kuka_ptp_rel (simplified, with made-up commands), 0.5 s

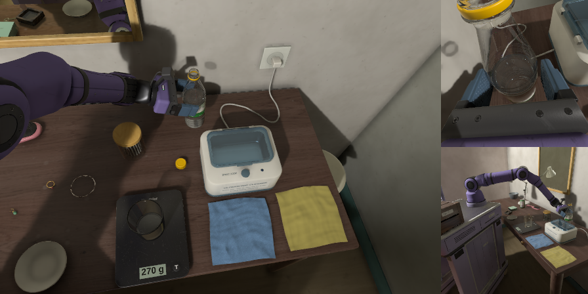R joints 69 76 7 63 -103 61 -44, 439 -906 110, -58 -74 -34, -79 62 0, 75. Camera 60 -540 739, 29 -42 -86, -75 -66 7

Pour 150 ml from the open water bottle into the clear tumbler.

PTP_REL {A1 0.31, A2 0.76, A3 -0.23, A4 -1.31, A5 0.05, A6 -0.58, A7 -0.55}
